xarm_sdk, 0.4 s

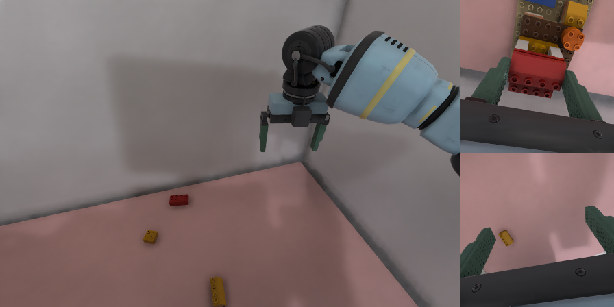R 588 -154 315, 0 0 -100, 0 -100 0, 110. L 362 736 140, 0 0 -100, -97 -25 0, 63. Base. Camera 174 -3 634, 77 -3 -63, -3 -100 0
right.set_servo_cartesian([587.6, -153.6, 314.7, 180.0, 0.3, 0.0])
right.set_gripper_position(850)
left.set_servo_cartesian([361.6, 736.4, 140.1, 179.7, 0.1, -75.3])
left.set_gripper_position(483)
base.move(0.0, 0.0, 0.0)

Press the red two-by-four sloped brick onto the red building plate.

right.set_servo_cartesian([588.0, -153.4, 314.5, 180.0, 0.3, 0.0])
left.set_servo_cartesian([364.7, 736.1, 123.2, 179.4, 0.4, -75.2])
left.set_gripper_position(409)
